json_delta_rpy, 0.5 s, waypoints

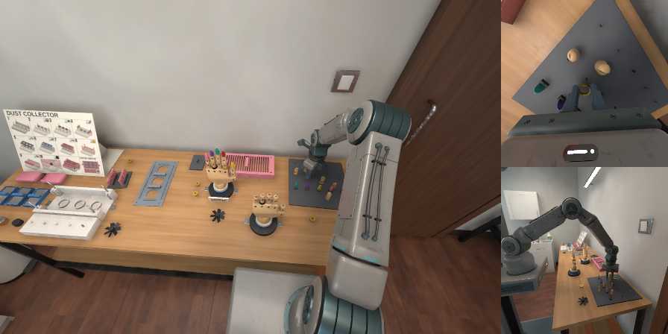R 637 -54 40, 0 0 -100, 78 -63 0, 22. Base. Camera 2 158 784, 66 7 -75, 10 -99 0

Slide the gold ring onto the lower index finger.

{"arm": {"position": {"x": -100.7, "y": 69.2, "z": 109.7}, "rotation": {"roll": -1.1, "pitch": 0.4, "yaw": 16.7}, "grip": 0.00}}
